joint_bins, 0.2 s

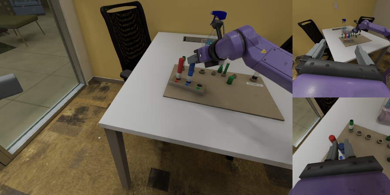R joints 140 75 61 104 65 67 10, 607 -376 864, 81 6 -59, 7 -100 0, 22. L joints 121 87 109 134 111 43 -16, 378 139 1024, 57 -82 -8, -81 -55 -20, 94. Torso joints 399. Base. Camera 131 -25 1125, 73 -22 -65, -29 -96 0

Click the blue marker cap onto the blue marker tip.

126 129 126 130 126 124 130 0 128 127 128 128 127 128 128 255 128 128 128 128
